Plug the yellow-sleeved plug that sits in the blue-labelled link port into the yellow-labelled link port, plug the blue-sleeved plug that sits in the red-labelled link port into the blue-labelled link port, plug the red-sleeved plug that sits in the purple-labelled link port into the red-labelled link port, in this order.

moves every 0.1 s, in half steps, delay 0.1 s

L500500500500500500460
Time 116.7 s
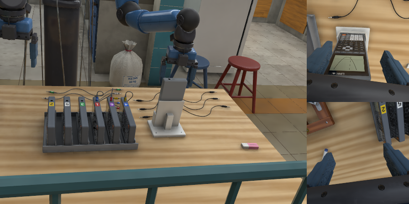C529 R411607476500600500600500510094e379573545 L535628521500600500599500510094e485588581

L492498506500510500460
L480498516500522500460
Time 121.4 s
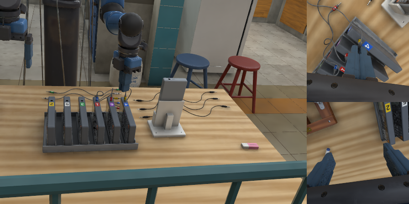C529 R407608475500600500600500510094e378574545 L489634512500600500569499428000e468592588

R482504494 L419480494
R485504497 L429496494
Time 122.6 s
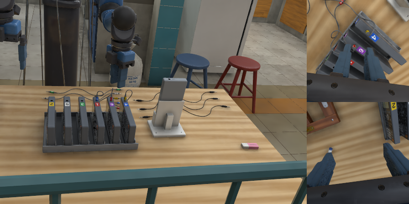C529 R404609474500600500600500510094e376574545 L486632512501600500569500428034e467592587

L531512504
L520510502
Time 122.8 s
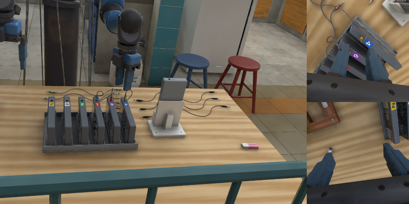C529 R404609474500600500600500510094e376574545 L490634512500600501569501428034e468592587

L508506501
hold
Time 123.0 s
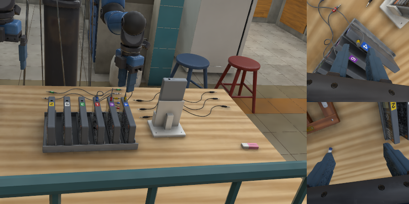C529 R404609474500600500600500510094e376574545 L492635512500600501569501428034e469592587

hold
L500518500
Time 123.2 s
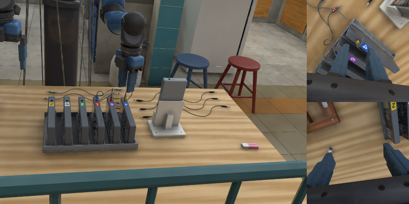C529 R404609474500600500600500510094e376574545 L492635512500600501569501428034e469592587

L500536500
L500542500
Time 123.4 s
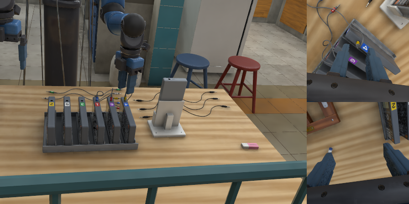C529 R404609474500600500600500510094e376574545 L492638512500600501569501428034e469592587

L500538500
L500530500
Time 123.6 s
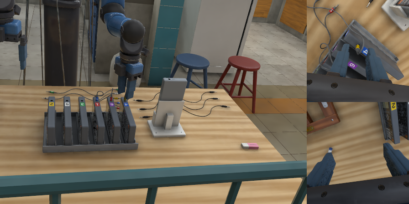C529 R404609474500600500600500510094e376574545 L492642512500600501569501428034e469592588

L500520500
L498510501
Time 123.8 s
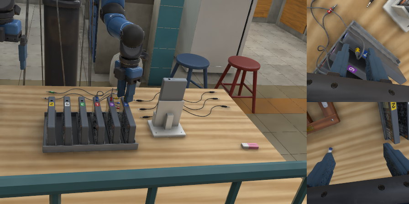C529 R404609474500600500600500510094e376574545 L492645512500600501569501428034e468592588

hold
L500500500
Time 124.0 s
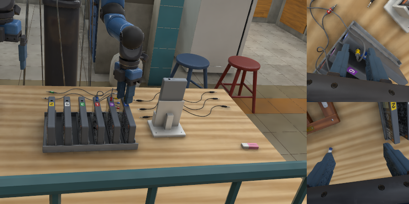C529 R404609474500600500600500510094e376574545 L492646512500600501569501428034e468592588

L500500500498500501466
hold
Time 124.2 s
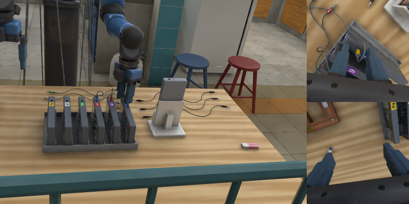C529 R404609474500600500600500510094e376574545 L492646512500600500569500428034e468592588

hold
hold
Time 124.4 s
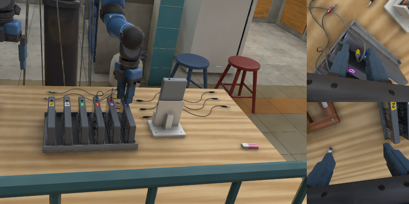C529 R404609474500600500600500510094e376574545 L492646512499600500569500428034e468593589

hold
hold
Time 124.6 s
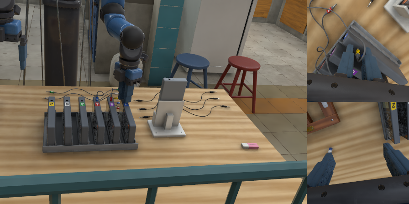C529 R404609474500600500600500510094e376574545 L492646512499600500569500428013e468593589

hold
hold
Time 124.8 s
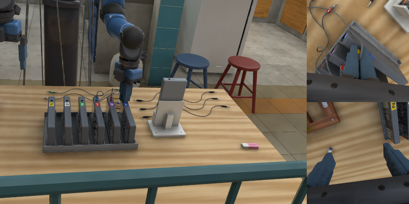C529 R404609474500600500600500510094e376574545 L492646512499600500569500428007e468593589

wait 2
L500496500
L500492500
L500488500
L500486500
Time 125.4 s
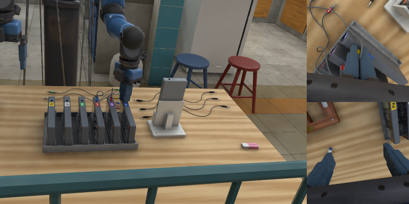C529 R404609474500600500600500510094e376574545 L492646512499600500569501428007e468593589

L500486500
L500490500
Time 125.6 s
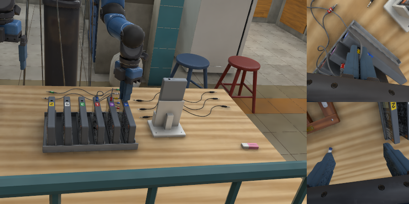C529 R404609474500600500600500510094e376574545 L492645512499600500569501428007e468592588

L500496500
hold
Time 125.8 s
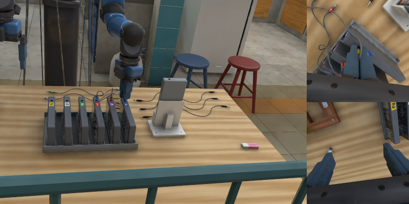C529 R404609474500600500600500510094e376574545 L492644512499600500569500428007e468592588

hold
hold
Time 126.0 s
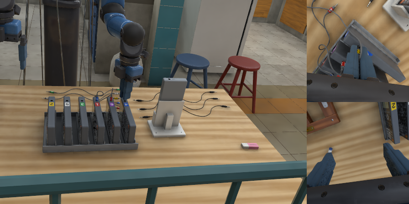C529 R404609474500600500600500510094e376574545 L492644512499600500569500428007e468592588

R496500501 L500492503
R493500501 L500482503
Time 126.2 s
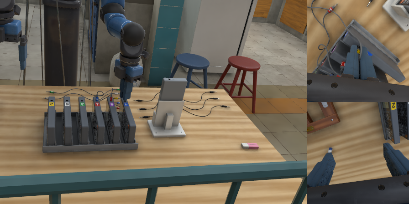C529 R404609474500600500600500510094e376574545 L492644512499600500569501428007e468592588

R492500499 L500470500
R492502496 L494458499
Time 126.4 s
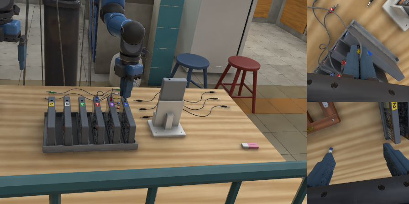C529 R403609474500600500600500510094e376574545 L492642512499600500569500428007e468592588

R492502496 L476450499
R490502497 L452448497
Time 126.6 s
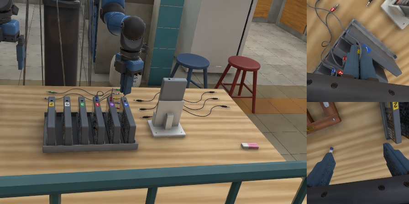C529 R403610473500600500600500510094e375574545 L491637512499600500569500428007e469592588

R489502499 L429466494502500499500
R486502498 L415488493
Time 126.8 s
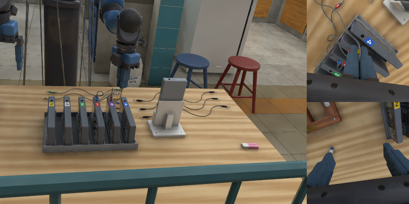C529 R402610473500600500600500510094e375575545 L486631512500600500569500428007e467592587

R488502497 L410498492
R489502496 L411498491
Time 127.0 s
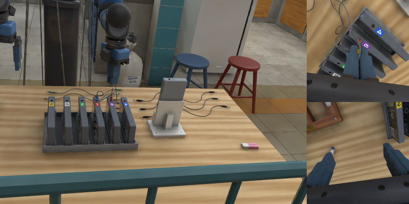C529 R400610473500600500600500510094e374575545 L477630511500600500569500428007e465592587

R489502496 L412498485
R488502497 L413500479
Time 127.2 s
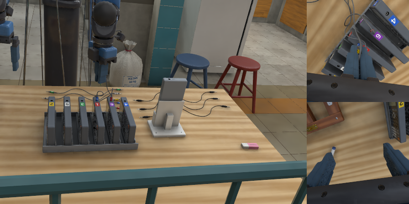C529 R399611472500600500600500510094e374575545 L467630510501600500569500428007e463592587

R488504497 L415500475
R488504497 L415500473498500501500
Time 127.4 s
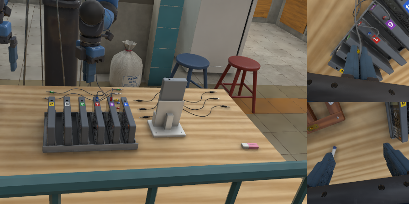C529 R398611472500600500600500510094e373575545 L457630507500600501569500428007e461592584

R489502499 L415502470
R489502499 L419504467
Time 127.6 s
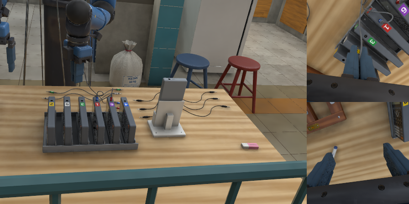C529 R396611472500600500600500510094e372575544 L448630504500600500569500428007e458591581

R489502499 L432516472
R490502497 L447532478
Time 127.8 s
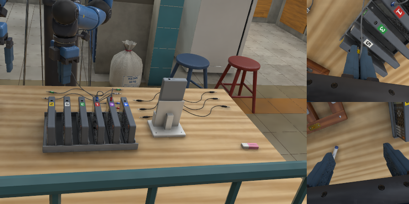C529 R395612471500600500600500510094e372575544 L439630501500600500569500428007e455589577

R490502497 L470540488
R492502499 L489540496
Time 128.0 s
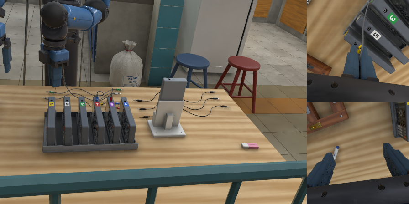C529 R394612471500600500600500510094e371575544 L433634498500600501569500428007e453588574

R494500499 L497534500
R494500499 L500522500
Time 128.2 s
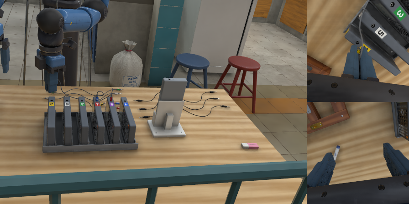C529 R393612471500600500600500510094e371575544 L431638497500600500569500428007e452587574

L501510502
hold
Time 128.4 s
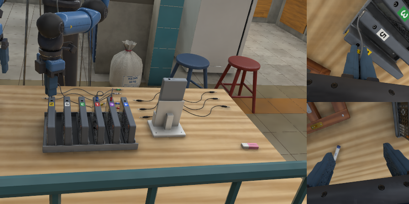C529 R392612470500600500600500510094e371575544 L431641497500600500569500428007e452587574

hold
L500498500
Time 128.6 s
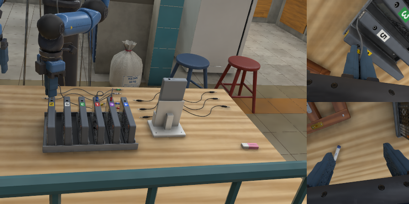C529 R392612470500600500600500510094e371575544 L431642497500600500569500428007e452588574

hold
hold
